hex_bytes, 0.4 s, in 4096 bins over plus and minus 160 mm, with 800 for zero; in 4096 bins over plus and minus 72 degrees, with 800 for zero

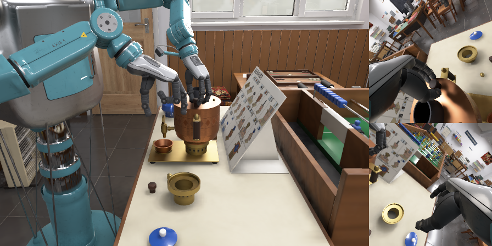R -48 240 633, 8 100 0, 99 -8 -9, 47, tips 15 4 124, 15 89 125, 6 44 74. L 37 296 880, -1 100 1, -63 -2 77, 27, tips 17 -25 124, 24 -67 125, 6 -67 125. Base. Camera 529, 0 40 92, 100 1 0

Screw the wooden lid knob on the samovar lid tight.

80080080080080080081C8008008008008008008008008007FB7EB7F68087FE2EEB548008008008007F1800800800800800800800
